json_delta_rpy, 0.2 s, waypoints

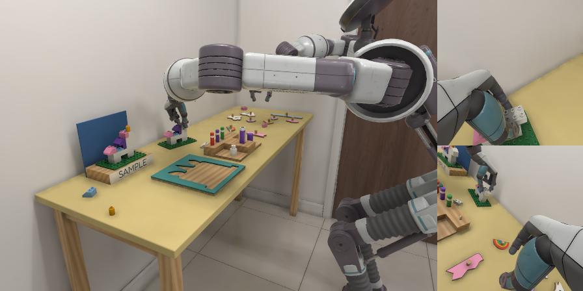R 637 -210 176, 0 1 -100, 94 33 0, 27, tips 21 25 154, 22 90 155, 9 55 93. L 896 124 91, -9 -35 -93, -96 26 0, 14, tips 22 -35 153, 23 -83 155, 9 -56 80. Base. Camera 92 1189 461, 46 -82 -34, -87 -49 -1

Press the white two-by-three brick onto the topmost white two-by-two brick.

{"right": {"position": {"x": -0.3, "y": -0.1, "z": 0.1}, "thumb": {"thumb_x": 0.1, "thumb_y": 0.1, "thumb_z": 0.0}, "index": {"index_x": 0.3, "index_y": 0.1, "index_z": 0.3}, "middle": {"middle_x": 0.0, "middle_y": 0.1, "middle_z": 0.3}}, "left": {"position": {"x": 1.3, "y": -0.2, "z": -3.0}, "rotation": {"roll": 0.0, "pitch": 0.3, "yaw": 0.2}, "grip": 0.00, "thumb": {"thumb_x": 0.7, "thumb_y": -4.6, "thumb_z": -1.0}, "index": {"index_x": 0.3, "index_y": 4.6, "index_z": -1.0}, "middle": {"middle_x": 0.0, "middle_y": 0.0, "middle_z": 0.1}}, "base": {"forward": 0.1, "left": -0.1, "turn_left": 0.0}}
